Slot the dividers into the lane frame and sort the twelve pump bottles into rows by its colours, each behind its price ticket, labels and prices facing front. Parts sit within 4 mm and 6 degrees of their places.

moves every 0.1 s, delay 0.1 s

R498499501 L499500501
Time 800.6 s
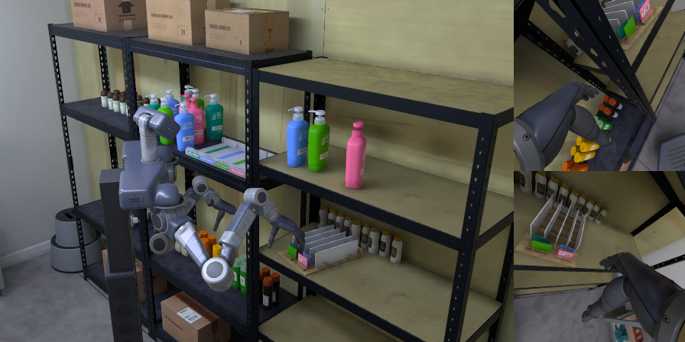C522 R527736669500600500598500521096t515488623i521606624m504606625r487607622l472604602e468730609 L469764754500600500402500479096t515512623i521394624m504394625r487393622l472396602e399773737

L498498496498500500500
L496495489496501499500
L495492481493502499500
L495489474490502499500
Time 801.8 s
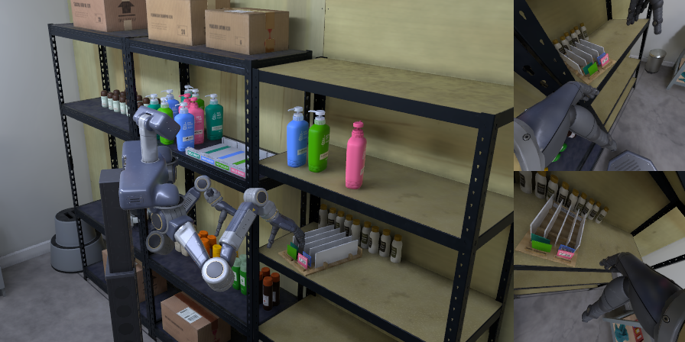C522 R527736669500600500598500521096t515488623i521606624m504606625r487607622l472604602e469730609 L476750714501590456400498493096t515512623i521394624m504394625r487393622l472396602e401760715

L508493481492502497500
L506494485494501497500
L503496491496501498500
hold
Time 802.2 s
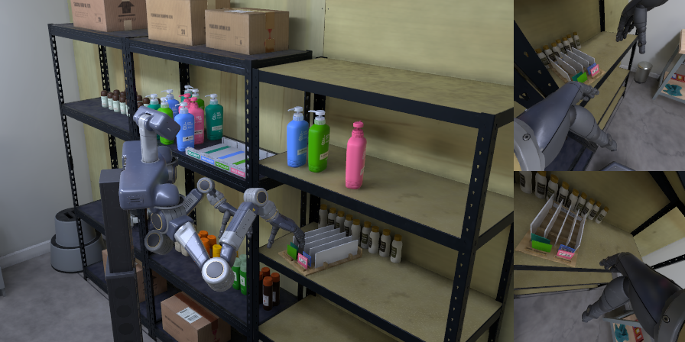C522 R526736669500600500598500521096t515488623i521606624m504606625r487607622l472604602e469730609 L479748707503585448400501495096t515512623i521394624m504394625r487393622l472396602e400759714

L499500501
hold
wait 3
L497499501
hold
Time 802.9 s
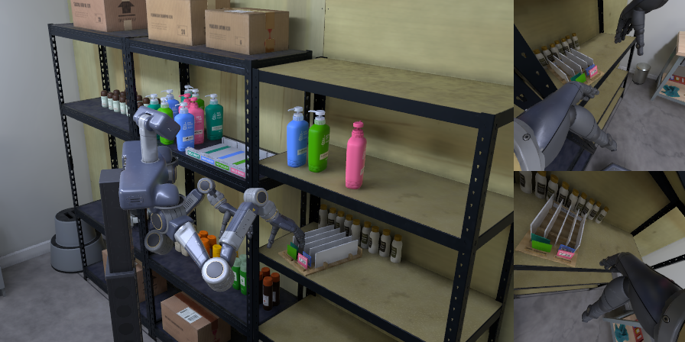C522 R526736669500600500598500521096t515488623i521606624m504606625r487607622l472604602e469730609 L479748707503585447400501495096t515512623i521394624m504394625r487393622l472396602e400759714

hold
hold
B500498501
B500494503
B500489506
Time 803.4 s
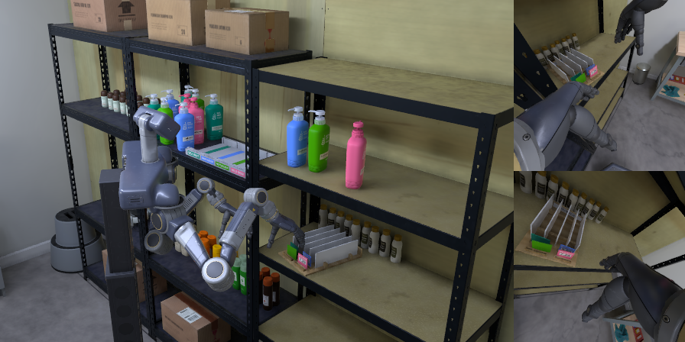C522 R527736669500600500598500521096t515488623i521606624m504606625r487607622l472604602e469730608 L479748707503585447400501495096t515512623i521394624m504394625r487393622l472396602e400759713

B500483509
B500477512
B499472515
L499500499 B499467517
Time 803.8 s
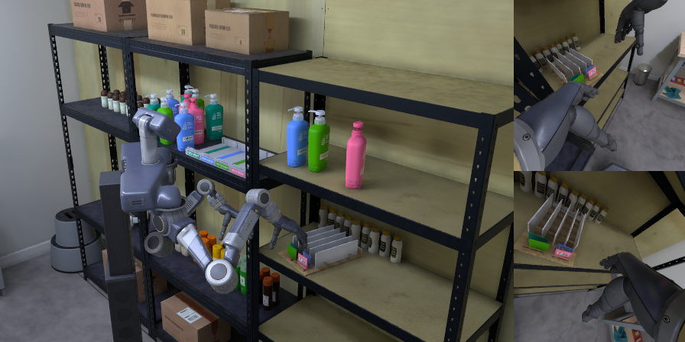C522 R530736666500600500597500524096t515488623i521606624m504606625r487607622l472604602e475730601 L481748701505585447400501492096t515512623i521394624m504394625r487393622l472396602e402759704

B500462519
B500458522
B500454524
B500451526
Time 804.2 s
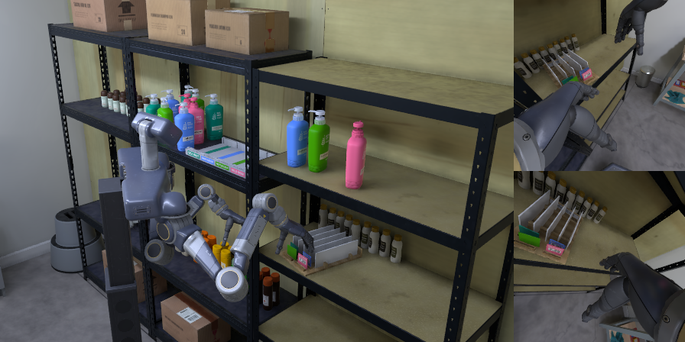C522 R536736657500600500595500530096t515488623i521606624m504606625r487607622l472604602e486730589 L484748690508585448401501485096t515512623i521394624m504394625r487393622l472396602e406759686

B501447527
B501444529
B500442530
B500441531
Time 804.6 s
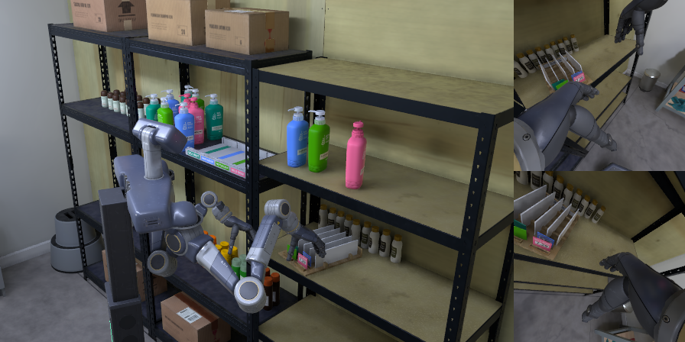C522 R545736646500600500592500538096t515488623i521606624m504606625r487607622l472604602e502730574 L492748674513585449403501477096t515512623i521394624m504394625r487393622l472396602e414759664

B500440532
B501439532
B501438532
B501439532
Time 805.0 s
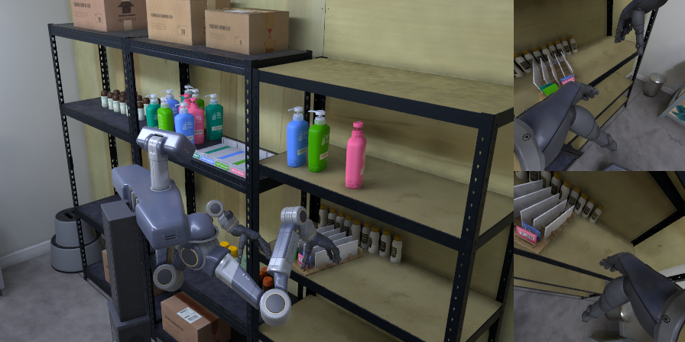C522 R557736635500600500588500547096t515488623i521606624m504606625r487607622l472604602e521730559 L501748658518585450405501467096t515512623i521394624m504394625r487393622l472396602e425759639

B500440532
B500441531
B500443530
B500445529
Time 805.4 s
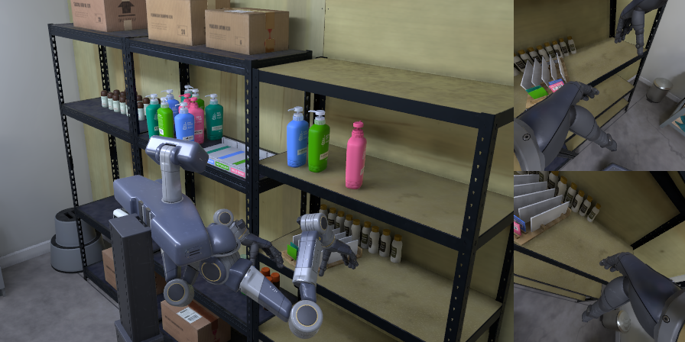C522 R570736626500600500583500556096t515488623i521606624m504606625r487607622l472604602e541730547 L512748643523585452409501458096t515512623i521394624m504394625r487393622l472396602e438759617

B500448527
B500451525
B500455523
B500460521
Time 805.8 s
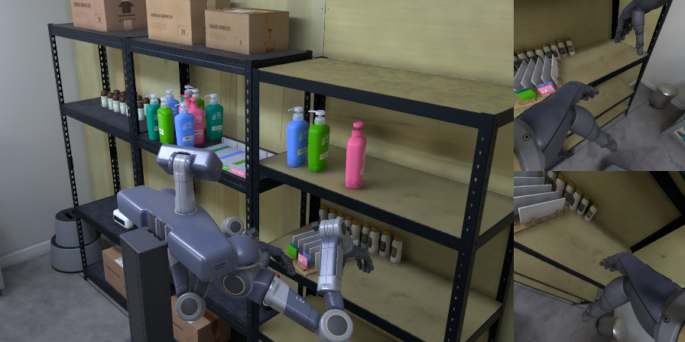C522 R582736618500600500578500563096t515488623i521606624m504606625r487607622l472604602e559730538 L522748631526585454413501451096t515512623i521394624m504394625r487393622l472396602e450759600

B500464519
B500469517
B500474514
B500479511
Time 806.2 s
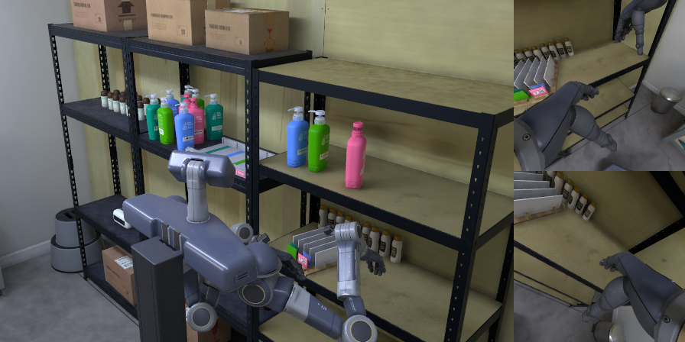C522 R590736615500600500574500567096t515488623i521606624m504606625r487607622l472604602e571729533 L529748623529585456416501446096t515512623i521394624m504394625r487393622l472396602e458759589

B500484508
B500490505
B500495502
hold
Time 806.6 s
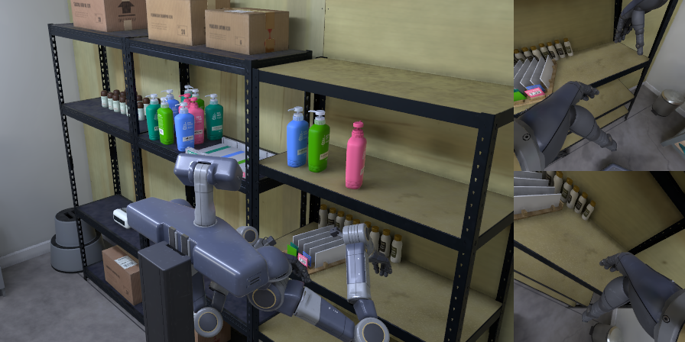C522 R593736613500600500573500569096t515488623i521606624m504606625r487607622l472604602e575729531 L533748620530585457417501444096t515512623i521394624m504394625r487393622l472396602e462759585

hold
hold
hold
hold
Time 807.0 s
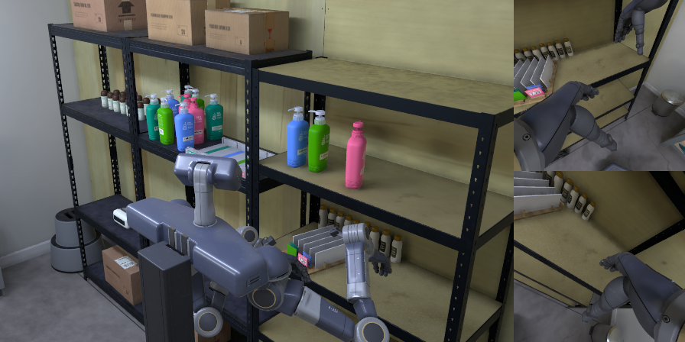C522 R593736613500600500573500569096t515488623i521606624m504606625r487607622l472604602e575730531 L532748621530585457417501444096t515512623i521394624m504394625r487393622l472396602e462759585

hold
Li501500500r500505501
Lm501500500r500528499l501515506
Li502500500m502500500r501560478l505546502
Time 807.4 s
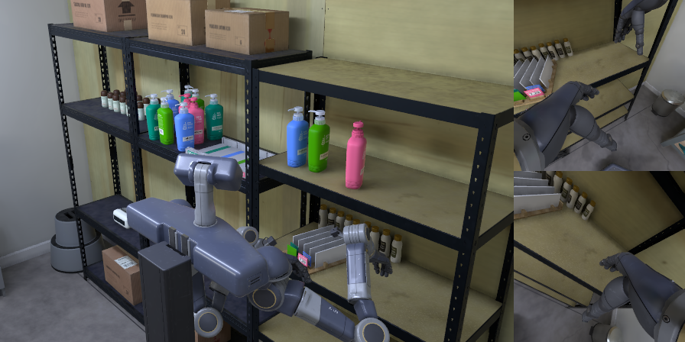C522 R593736613500600500573500568096t515488623i521606624m504606625r487607622l472604602e575730531 L533748620530585457417501444096t515512623i522394624m504394625r487396622l472396602e462759585

Lr502560452l507564478
R498499500 Lr503536447l506549454
Lr502509465l503521458
Ll500500478
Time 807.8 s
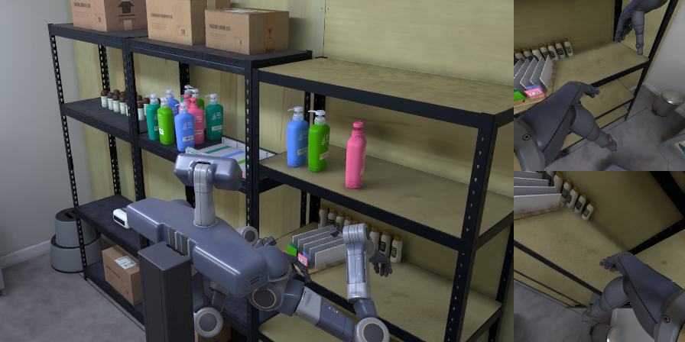C522 R593736613500600500573500569096t515488623i521606624m504606625r487607622l472604602e575730531 L533748620530585457417501444096t515512623i523394624m506394625r490460573l478463574e462759585

Ll500499493
L499500504500499500500t500494501i501510501m500507500r500500499l501499496
L500500512500496500500t500488501i501515501m500512500r500500499l501500497
L503500522501492500500t500488501i500514501m500512500
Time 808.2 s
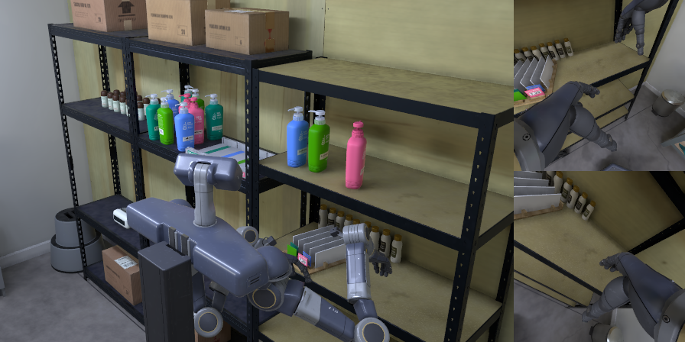C522 R593736613500600500573500569096t515488623i521606624m504606625r487607622l472604602e575730531 L533748622531585457418501443095t515509624i524400625m506397625r490460567l478461560e463759586

L505500531501489500500t500487500i500511500m500512500
L506500538501486499500t500488500i500512500m500512500
L508501545501484499500t500487500i500511500m500512500
L509501548501482500500t500487500i500511500m500512500e522492508
